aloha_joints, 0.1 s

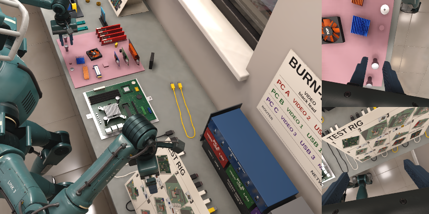R joints 121 65 -87 89 98 -112 28, 446 -401 363, 18 -1 -98, -3 -100 0, 110. L joints 98 106 -106 126 84 -84 -68, 269 443 78, 0 -1 -100, -100 -3 0, 31. Torso joints 324. Base. Camera 296 -757 1170, 23 55 -80, 96 -25 11
[1.702, 1.851, -1.849, 2.204, 1.460, -1.469, -1.179, 0.28, 2.106, 1.142, -1.511, 1.560, 1.716, -1.960, 0.483, 1.00, 0.324, 0.000, 0.000, 0.000]

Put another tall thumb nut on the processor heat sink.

[1.677, 1.888, -1.857, 2.160, 1.436, -1.438, -1.117, 0.28, 2.105, 1.142, -1.512, 1.560, 1.715, -1.960, 0.483, 1.00, 0.323, 0.000, 0.000, 0.000]
